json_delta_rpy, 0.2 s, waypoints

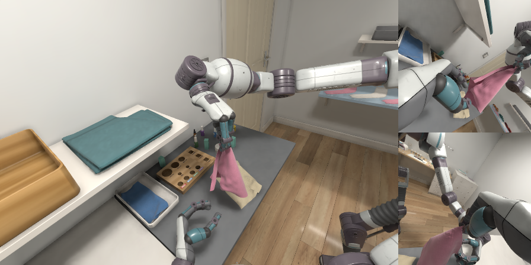R 704 152 391, -18 19 -97, -64 72 26, 0, tips 16 49 153, 30 58 153, 5 63 155. L 738 259 177, -60 -80 -4, -80 60 1, 32, tips 21 -32 153, 30 -84 154, 6 -84 154. Base. Camera 625 607 755, 28 -78 -57, -96 -28 -9

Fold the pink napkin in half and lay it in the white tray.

{"right": {"position": {"x": 0.9, "y": -0.8, "z": 0.5}, "rotation": {"roll": 0.0, "pitch": 0.0, "yaw": -0.2}, "thumb": {"thumb_x": 6.9, "thumb_y": 18.5, "thumb_z": -5.6}, "index": {"index_x": -1.3, "index_y": -9.0, "index_z": -4.1}, "middle": {"middle_x": 0.8, "middle_y": -7.8, "middle_z": -3.2}}, "left": {"position": {"x": 3.2, "y": -11.0, "z": 0.2}, "thumb": {"thumb_x": 0.2, "thumb_y": 0.2, "thumb_z": 0.0}, "index": {"index_x": 0.0, "index_y": -0.1, "index_z": 0.0}, "middle": {"middle_x": 0.0, "middle_y": -0.1, "middle_z": 0.0}}, "base": {"forward": -0.1, "left": 0.0, "turn_left": 0.0}}
